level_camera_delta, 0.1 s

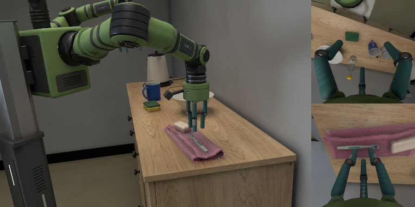R 108 323 847, -5 100 -1, -69 -2 72, 32. L -138 107 1361, 0 100 0, -80 0 60, 102. Camera 1197, -2 27 96, 100 8 0

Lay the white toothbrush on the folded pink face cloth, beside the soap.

R507447498501500497500 L500500500
